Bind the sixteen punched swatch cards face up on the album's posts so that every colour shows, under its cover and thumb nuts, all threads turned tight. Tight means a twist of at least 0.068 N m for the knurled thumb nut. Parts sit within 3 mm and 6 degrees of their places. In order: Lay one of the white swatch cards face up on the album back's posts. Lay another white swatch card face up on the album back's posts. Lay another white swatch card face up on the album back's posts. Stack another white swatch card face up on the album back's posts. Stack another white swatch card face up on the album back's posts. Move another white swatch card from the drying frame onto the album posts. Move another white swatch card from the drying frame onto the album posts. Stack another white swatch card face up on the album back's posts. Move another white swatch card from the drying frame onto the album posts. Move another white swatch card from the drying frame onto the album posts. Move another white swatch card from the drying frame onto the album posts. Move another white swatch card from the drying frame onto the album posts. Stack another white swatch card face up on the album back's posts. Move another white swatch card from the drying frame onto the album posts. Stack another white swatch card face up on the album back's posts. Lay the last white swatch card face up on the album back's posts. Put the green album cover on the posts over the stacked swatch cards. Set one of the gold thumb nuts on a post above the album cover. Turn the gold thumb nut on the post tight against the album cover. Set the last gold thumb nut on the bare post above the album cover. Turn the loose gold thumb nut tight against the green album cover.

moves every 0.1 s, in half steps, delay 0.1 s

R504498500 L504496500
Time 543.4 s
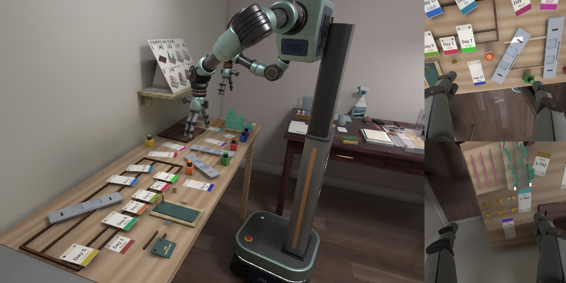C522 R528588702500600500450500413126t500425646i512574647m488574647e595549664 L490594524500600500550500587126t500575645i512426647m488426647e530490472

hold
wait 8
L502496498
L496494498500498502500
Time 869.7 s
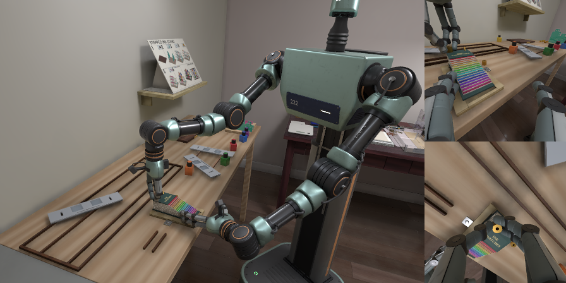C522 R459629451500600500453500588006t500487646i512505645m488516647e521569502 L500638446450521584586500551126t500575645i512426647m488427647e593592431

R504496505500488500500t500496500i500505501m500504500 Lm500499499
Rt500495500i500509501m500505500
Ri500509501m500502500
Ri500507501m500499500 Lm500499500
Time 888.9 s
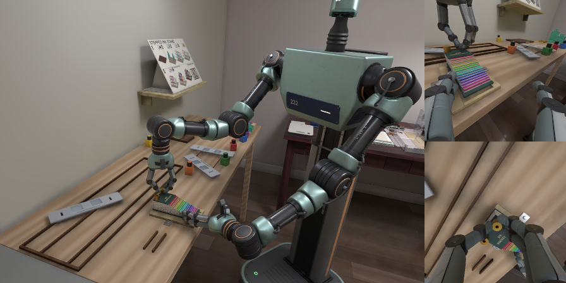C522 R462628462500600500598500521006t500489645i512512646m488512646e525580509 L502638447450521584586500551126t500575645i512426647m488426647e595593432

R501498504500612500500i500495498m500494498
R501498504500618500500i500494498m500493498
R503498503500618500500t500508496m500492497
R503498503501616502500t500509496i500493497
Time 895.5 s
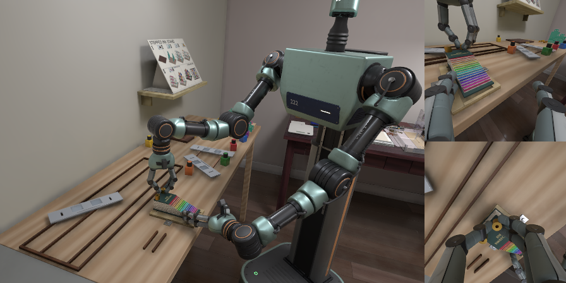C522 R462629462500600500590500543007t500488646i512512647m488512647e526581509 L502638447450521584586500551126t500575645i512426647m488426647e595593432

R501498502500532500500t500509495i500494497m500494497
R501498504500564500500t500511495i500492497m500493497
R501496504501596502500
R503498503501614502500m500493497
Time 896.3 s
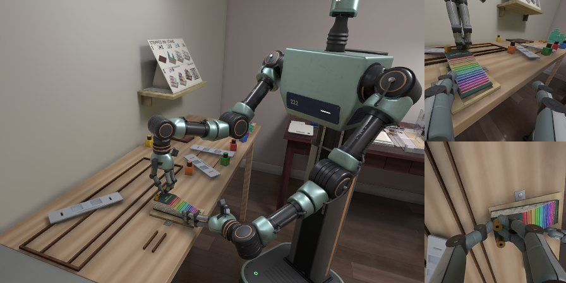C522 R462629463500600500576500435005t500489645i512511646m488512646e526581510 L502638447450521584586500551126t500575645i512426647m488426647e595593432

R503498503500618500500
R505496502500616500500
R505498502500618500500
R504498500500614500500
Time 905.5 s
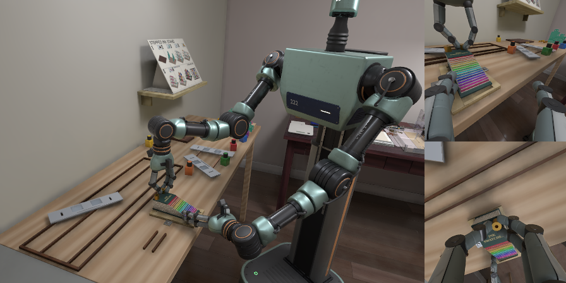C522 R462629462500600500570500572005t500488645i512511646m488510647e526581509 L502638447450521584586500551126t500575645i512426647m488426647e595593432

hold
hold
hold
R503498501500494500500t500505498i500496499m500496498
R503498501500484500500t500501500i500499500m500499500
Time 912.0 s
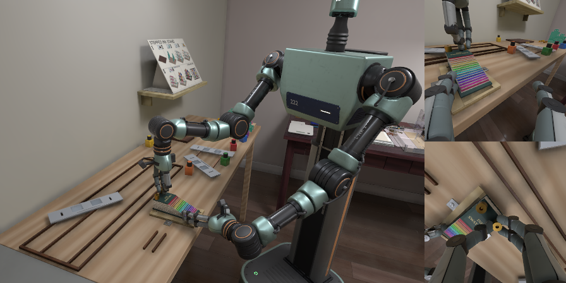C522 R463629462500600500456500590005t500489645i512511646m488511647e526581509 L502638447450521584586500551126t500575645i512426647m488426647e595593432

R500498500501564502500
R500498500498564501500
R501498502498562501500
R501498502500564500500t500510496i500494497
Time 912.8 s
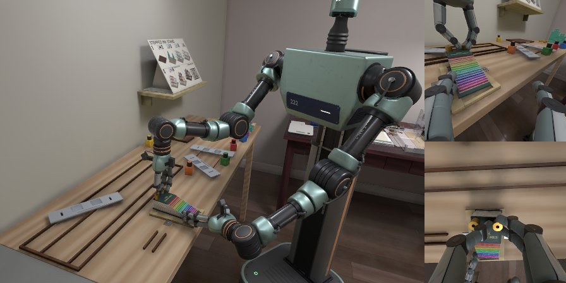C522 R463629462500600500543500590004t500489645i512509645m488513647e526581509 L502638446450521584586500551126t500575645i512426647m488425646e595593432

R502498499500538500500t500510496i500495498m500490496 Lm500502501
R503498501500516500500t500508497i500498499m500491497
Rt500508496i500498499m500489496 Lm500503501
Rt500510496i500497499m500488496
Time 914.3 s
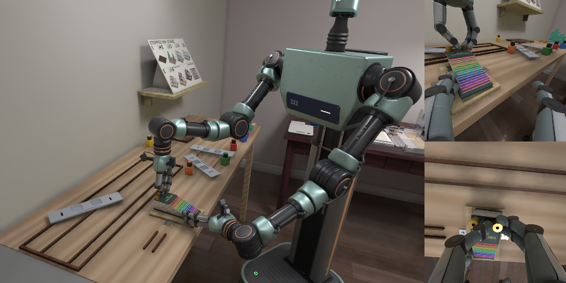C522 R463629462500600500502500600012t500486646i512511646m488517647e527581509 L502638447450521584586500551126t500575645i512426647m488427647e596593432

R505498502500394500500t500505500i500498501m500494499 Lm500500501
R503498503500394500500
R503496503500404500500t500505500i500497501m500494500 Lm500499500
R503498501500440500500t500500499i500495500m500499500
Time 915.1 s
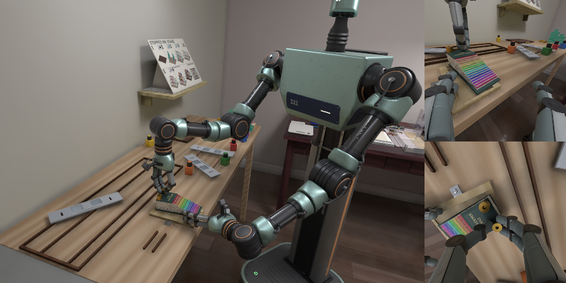C522 R464629462500600500426500568006t500489646i512509647m488514647e527582510 L502638447450521584586500551126t500575645i512426647m488426647e595593432

R502498499500556500500i500494497
R502498499500562500500m500491497
R502498499500558500500
R500498500500538500500
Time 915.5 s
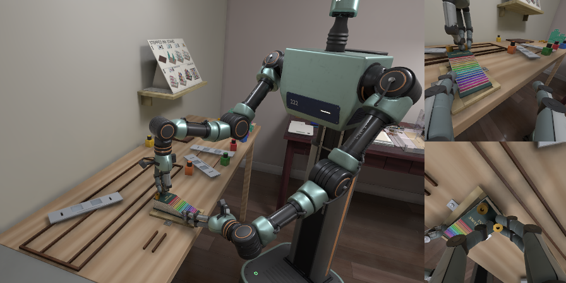C522 R463629462500600500458500591005t500490645i512508646m488515647e527582509 L502638447450521584586500551126t500575645i512426647m488425646e595593432

Ri500497499m500488496
R503498501m500487495
Rt500512495i500497499m500486495
Rt500513494i500496499m500484494 Lm500501500
Rt500514493i500495498
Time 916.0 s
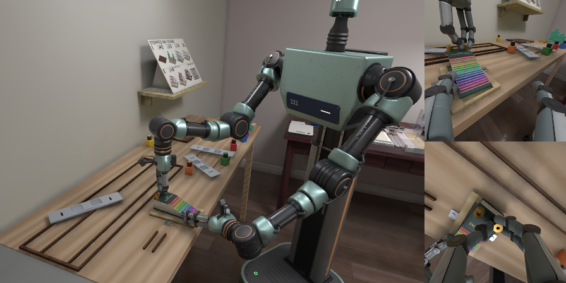C522 R463629462500600500468500595003t500491645i512506645m488516647e527581509 L502638446450521584586500551126t500575645i512426647m488426646e595593432

Rm500483493
Ri500496498 Lm500501501
hold
R499498498500496500500 Lm500502501
R498498494500492500500
R494498490498488501500
R496498489498488501500
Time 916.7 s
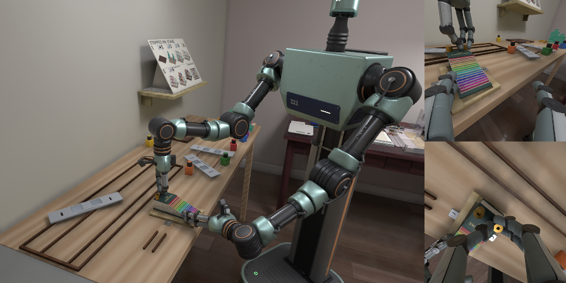C522 R463629461500600500464500593003t500491645i512505645m488516647e526580508 L502638447450521584586500551126t500575645i512426647m488426647e595593432

R497498493500492500500
hold
Ri500498499
hold
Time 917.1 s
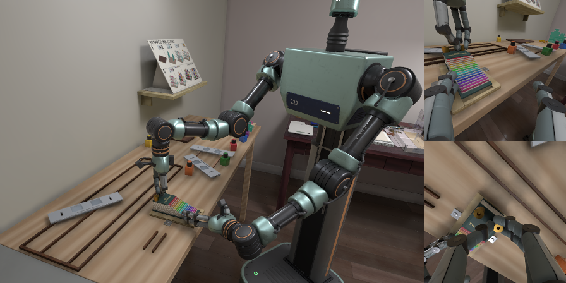C522 R462629460500600500460500592003t500491645i512505645m488516647e525579508 L502638446450521584586500551126t500575645i512426647m488426647e596593432

Rt500510496m500487495
R504498505498494501500t500503499i500499500m500495499
R506498509498490501500t500499500i500501500m500501500
R503496507500488500500t500498500i500502500m500502500
R501496504500488500500t500497500i500503500m500503500
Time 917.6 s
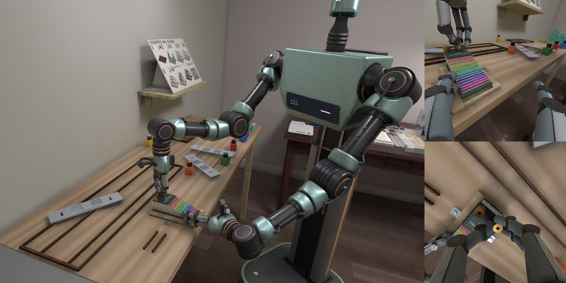C522 R462629461500600500455500589006t500489645i512507645m488517647e526580508 L502638447450521584586500551126t500575645i512426647m488427647e596593432

R501496502500492500500t500496500i500504500m500504500 Lm500500499
R503496501500496500500t500494500i500508501 Lm500499500
Ri500508501m500500499 Lm500499500
Rm500497499
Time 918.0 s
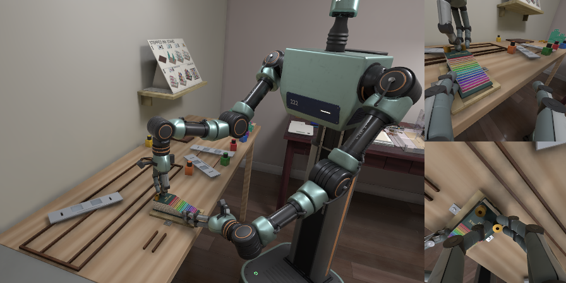C522 R462629461500600500451500587017t500483646i512513646m488521647e526580508 L502638447450521584586500551126t500575645i512426647m488426647e595593432

Ri500504501
Rt500499500
R501490502 L505488496
R501474502 L507474484
R503456501t500492500i500509500m500508500 L509460475
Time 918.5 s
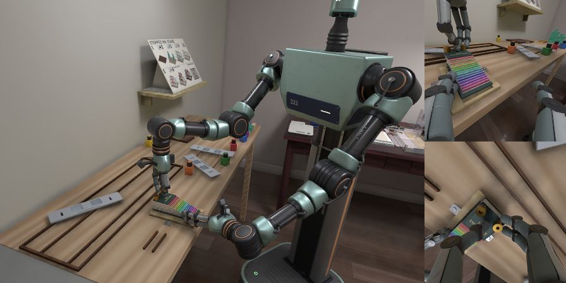C522 R462628461500600500451500587019t500481646i512517647m488518647e525580508 L502637446450521584586500551126t500575645i512426647m488426647e597594432

R504448500t500489500i500511500m500510500 L511450468
R503450501t500491500 L512450470
R501460502 L509460475501500502500
R501472502 L506472483
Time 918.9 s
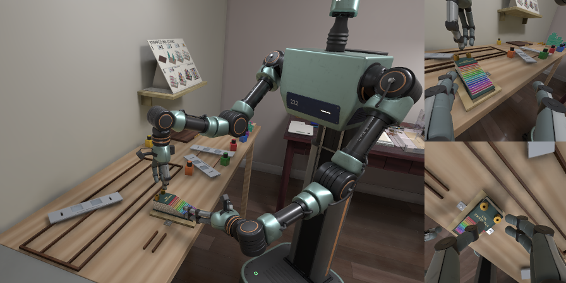C522 R462618461500600500451500587038t500472646i512527647m488527647e525578507 L504628439450521584586500551126t500575645i512426647m488426647e600595430

R503486501
hold
hold
hold
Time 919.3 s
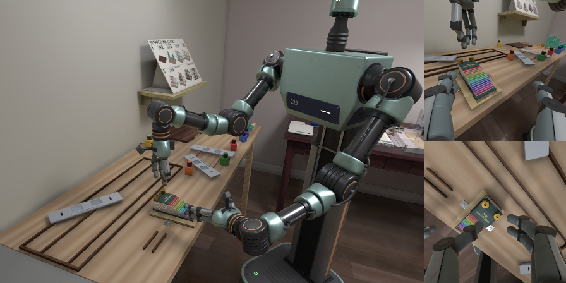C522 R462616460500600500451500587040t500471646i512528647m488528647e524577507 L504626438450521584586500551126t500575645i512426647m488426647e600595430

hold
hold
hold
hold
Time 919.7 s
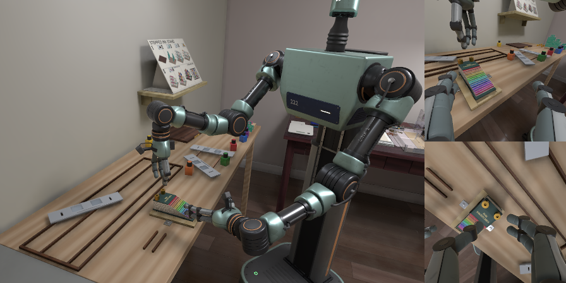C522 R462616461500600500451500587040t500471646i512528647m488528647e524577507 L504626438450521584586500551126t500575645i512426647m488426647e600595430

hold
hold
hold
hold
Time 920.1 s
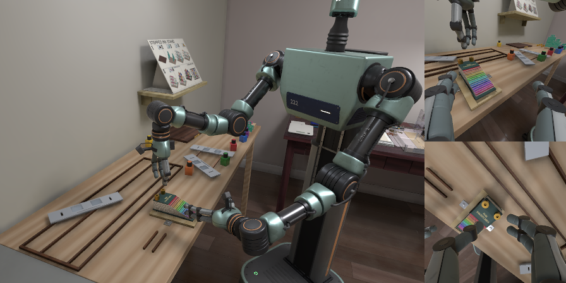C522 R462616461500600500451500587040t500471646i512528647m488528647e524577507 L504626438450521584586500551126t500575645i512426647m488426647e600595430

done
